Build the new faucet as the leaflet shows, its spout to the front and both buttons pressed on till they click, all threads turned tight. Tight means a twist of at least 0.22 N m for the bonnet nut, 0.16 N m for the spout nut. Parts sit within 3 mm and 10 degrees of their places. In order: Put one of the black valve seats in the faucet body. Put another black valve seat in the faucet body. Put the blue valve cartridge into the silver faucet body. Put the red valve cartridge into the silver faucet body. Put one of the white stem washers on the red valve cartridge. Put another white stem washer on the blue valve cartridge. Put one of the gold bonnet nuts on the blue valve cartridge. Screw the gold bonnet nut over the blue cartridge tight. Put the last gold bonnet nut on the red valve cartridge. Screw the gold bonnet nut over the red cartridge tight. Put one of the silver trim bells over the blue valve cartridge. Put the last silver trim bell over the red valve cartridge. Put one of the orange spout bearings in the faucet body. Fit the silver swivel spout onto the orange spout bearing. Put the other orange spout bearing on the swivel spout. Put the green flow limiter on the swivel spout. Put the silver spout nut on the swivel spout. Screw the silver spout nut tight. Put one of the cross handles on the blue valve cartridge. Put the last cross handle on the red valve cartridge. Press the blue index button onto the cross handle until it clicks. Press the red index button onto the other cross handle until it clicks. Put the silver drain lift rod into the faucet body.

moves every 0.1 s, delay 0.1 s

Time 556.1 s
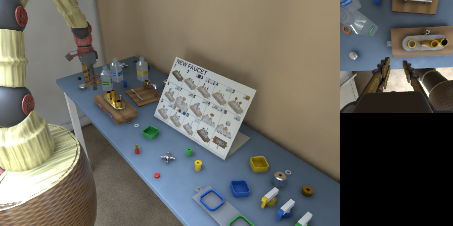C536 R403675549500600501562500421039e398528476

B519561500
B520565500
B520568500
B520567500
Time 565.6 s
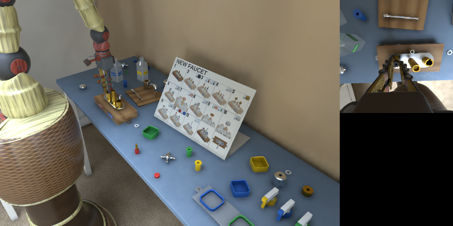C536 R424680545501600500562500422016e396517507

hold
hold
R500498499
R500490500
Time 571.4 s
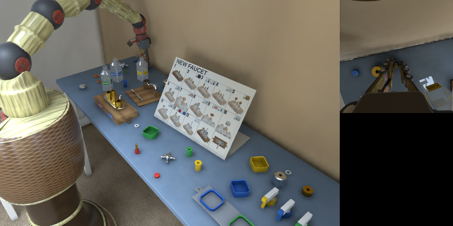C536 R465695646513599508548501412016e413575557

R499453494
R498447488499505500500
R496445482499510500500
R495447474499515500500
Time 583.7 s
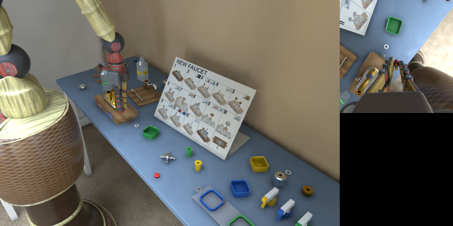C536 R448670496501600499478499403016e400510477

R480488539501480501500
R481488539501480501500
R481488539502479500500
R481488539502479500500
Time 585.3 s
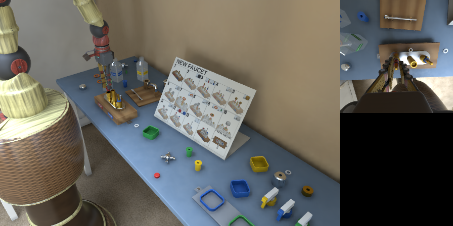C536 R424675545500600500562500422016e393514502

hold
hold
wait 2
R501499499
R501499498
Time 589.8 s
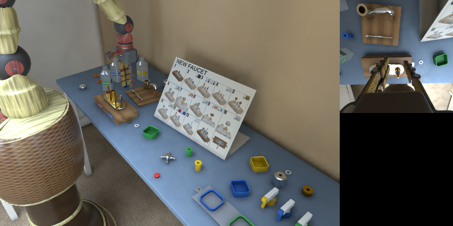C536 R454668535499600500563501422043e405515496

R505514497
hold
hold
hold
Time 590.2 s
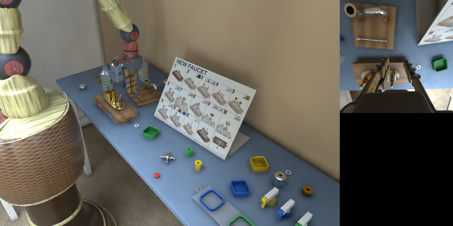C536 R458675533499600499563500422043e410519498

R500499499
hold
B500496500
B500488500
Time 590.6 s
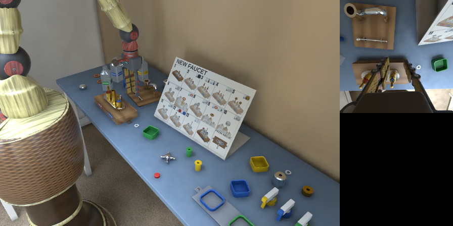C536 R458675533500600499563500422043e410519498

B499478500
B499469500
B498461500
B498453500
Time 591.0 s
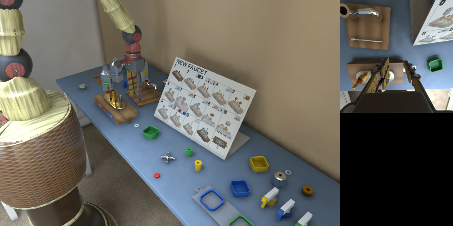C536 R462675528500600499563499422043e415519492

B498446500
B498440499
B498435499
B497430499
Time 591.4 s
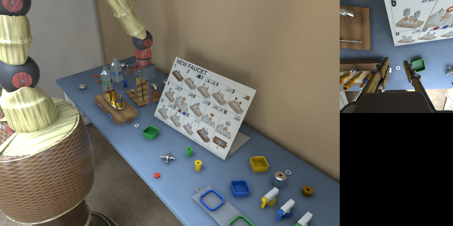C536 R475675511500600499563500422043e428519475

B497427500
B497426500
B498426500
B497427499
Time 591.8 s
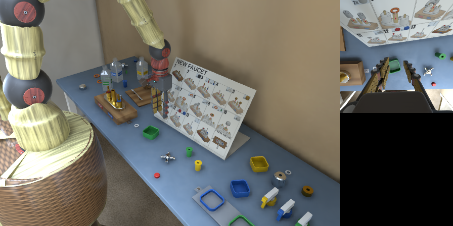C536 R493675488500600499563500422043e445519453

B497429499
B497433499
B498437500
B498443500
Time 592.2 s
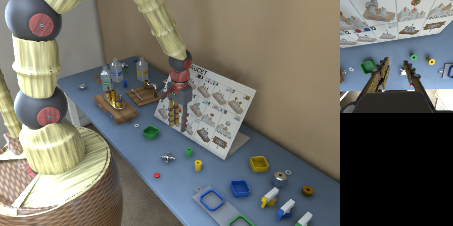C536 R511675465500600500563500422043e463519430

B498449500
B498457500
B499465500
B499474500
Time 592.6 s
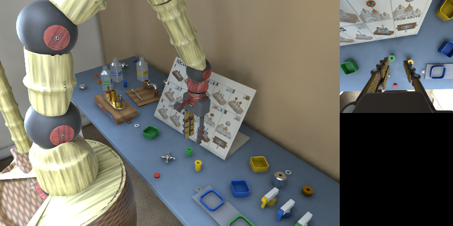C536 R524675449499600500563500422043e476519413

B500482500
hold
hold
hold
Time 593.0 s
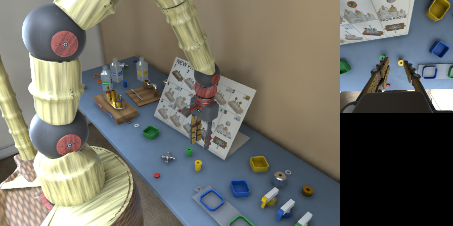C536 R529675442500600500563500422043e481519407

hold
hold
hold
R503490498
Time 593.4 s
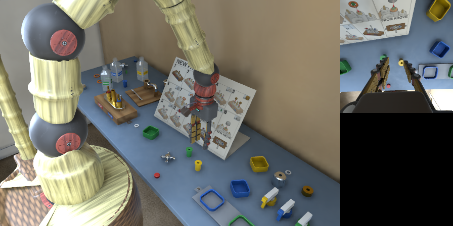C536 R528675443500600499563500422043e481519407

R508482498
R524480496
R538487493
R551497492
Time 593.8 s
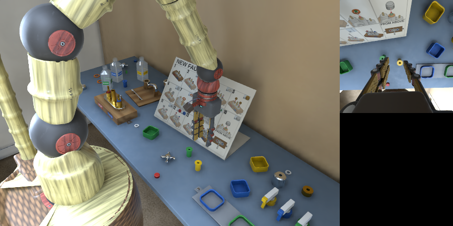C536 R532670442500600500563500422043e480517405

R556504491
R557508491
R556508491500501499500
R556508491
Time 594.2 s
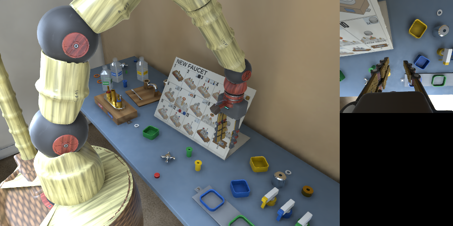C536 R554671439499600500563500422043e493523405

R556508491
R556509491
R556509491
R555510492
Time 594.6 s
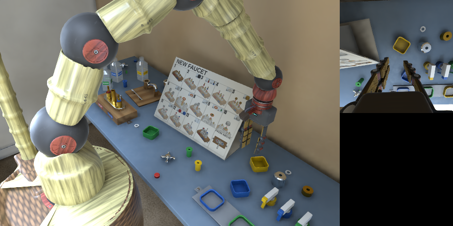C536 R577675436499600500562500422043e507534405

R555511492
R553516492
R550521493501501499500
R540527494
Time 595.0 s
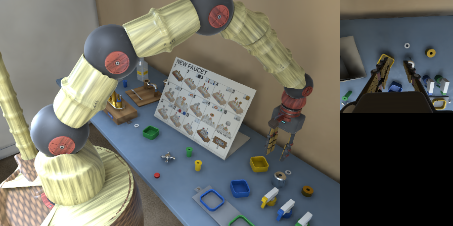C536 R600680432499600500562501422043e521547404

R529529496
R515526498
R507518500
R501511500
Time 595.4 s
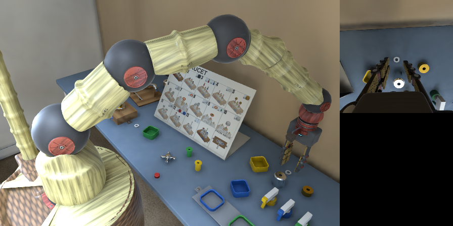C536 R613692430498600500562501421043e530563403

R499506500
R498503500
hold
hold
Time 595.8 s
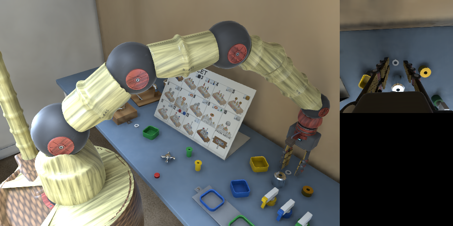C536 R613696430499600500562501421043e531565403

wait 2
R499498500
R498500500500500499489
R497504501
R496507501
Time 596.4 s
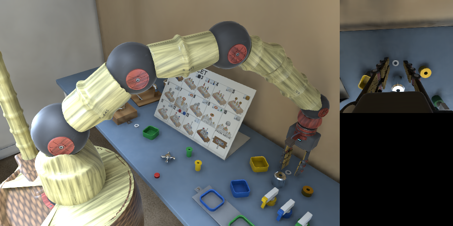C536 R614696430500600501562501421043e531565403

R497508501
R498506500
hold
R498500500499500500490
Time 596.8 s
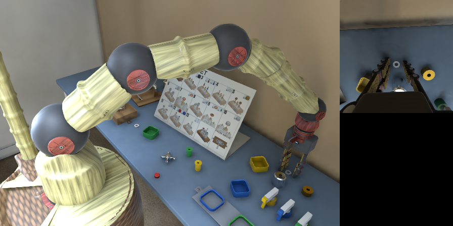C536 R613700431500600500562500421036e532567404

R498500500499500500490
R499500500500500500483
hold
R499499499
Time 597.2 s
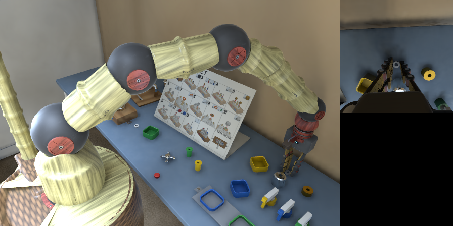C536 R613700431500600500562500421021e532568404

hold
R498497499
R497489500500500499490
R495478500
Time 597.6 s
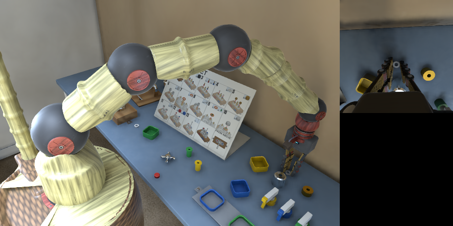C536 R613700431500600500562500421020e532568404

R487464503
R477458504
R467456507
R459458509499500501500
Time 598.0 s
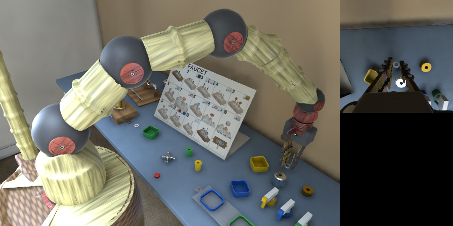C536 R609689431501600501562500421021e526556404

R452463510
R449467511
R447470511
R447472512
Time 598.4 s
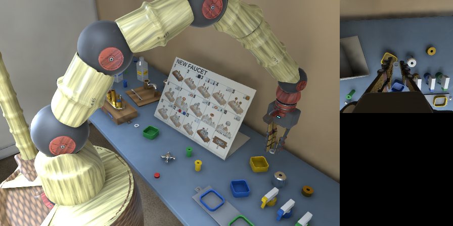C536 R591674435502600500561499421021e513539404

R446475514
R446479517
R446482521
R446484523
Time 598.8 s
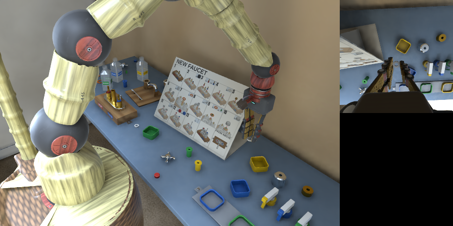C536 R570665441502600500561499421020e498526405

R446487526
R447489527
R448492529
R449493530
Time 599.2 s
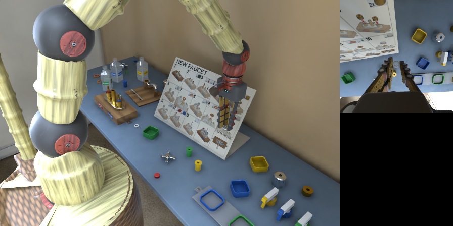C536 R549659451501600499561499421020e484519407

R449494531
R450495532
R450497532
R450498533
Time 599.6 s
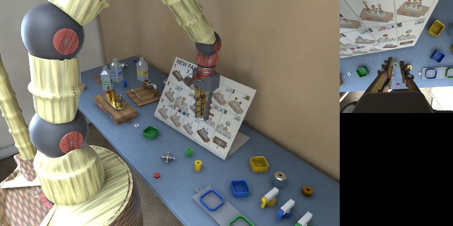C536 R529657464501600499561498421020e474515411

R451498533
R452498534
R452499534
R452501535
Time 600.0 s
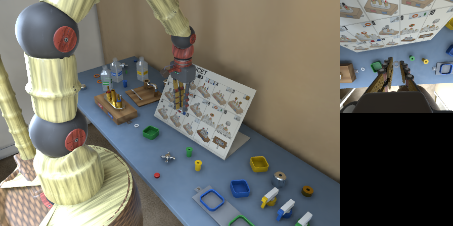C536 R510657477501600499561498421020e465514416

R452501535
R453502536
R453502536
R453502536
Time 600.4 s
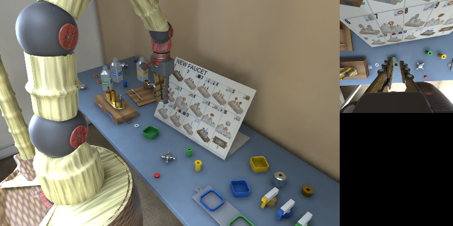C536 R491658492501600499561498421020e458516423

R453501537
R453502536
R454502536
R454503536
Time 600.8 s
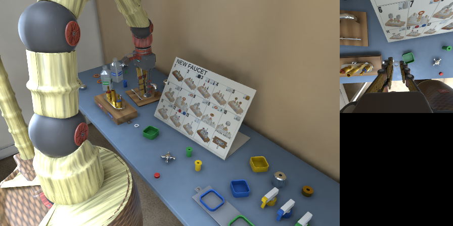C536 R472659506501600499561498421020e451519432

R453503536
R453502536
R453502537
R453502536
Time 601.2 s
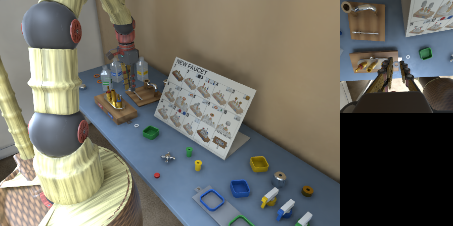C536 R453661521501600499561499421020e443524441

R454503536
R455503535
R459506531
R465510526
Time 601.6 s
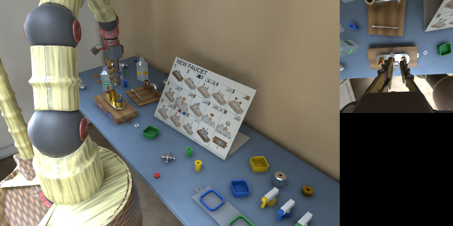C536 R435663536501600499561499421020e435531451

R476512518
R486513510
R495510503
R498507500501500500500
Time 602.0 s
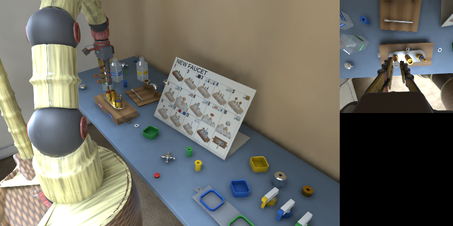C536 R424668545500600499561499421020e430539458

R500503498
hold
hold
hold
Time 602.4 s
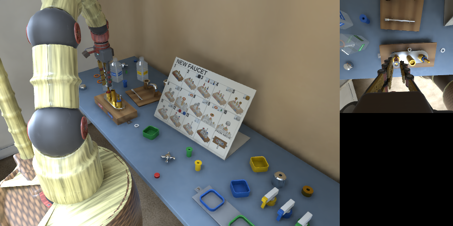C536 R424671545500600500561499421020e429540459

R500500498501500500500
R499502498
R499504498
R500506498501500500500
R500509499
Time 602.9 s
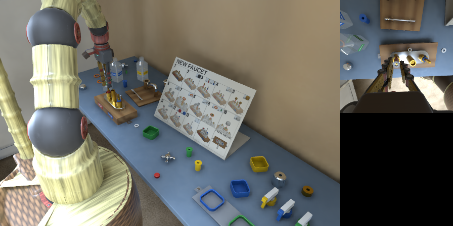C536 R423672545500600500561500421020e429540459

R500511498
R500510499
R500509498
R500505499
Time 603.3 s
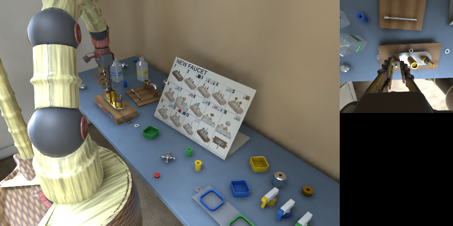C536 R424677545500600501561500421020e429543460

hold
hold
hold
R500498498500500500510
R500498498500500500507
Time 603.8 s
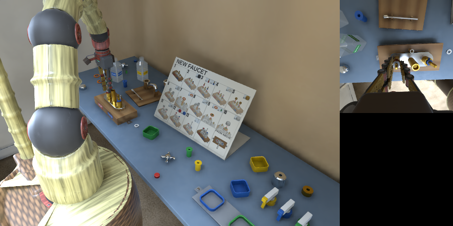C536 R424678545500600501561501421020e429544461

hold
hold
hold
hold
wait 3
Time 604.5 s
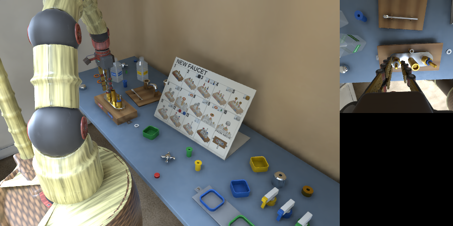C536 R424678545500600501561500421027e429544461

hold
R500493498
R500484498
R504472494
R511462486
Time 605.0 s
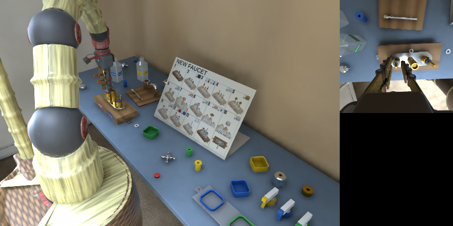C536 R424676545500600501561500421027e429542460

R521462475500500500516
R530470465
R536484458499500500500
R538494456
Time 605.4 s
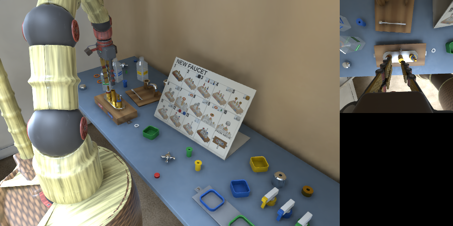C536 R431663537500600502561501421027e433531450

R538502456
R537508456
R536516457499500500500
R534524459
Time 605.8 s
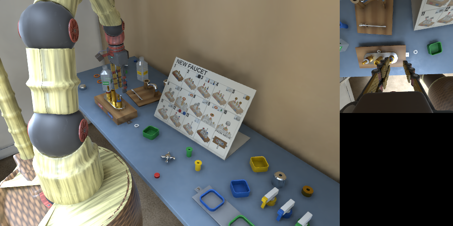C536 R446663519500600501562501421043e440523440

R530534465
R523543472
R516546480
R509545488
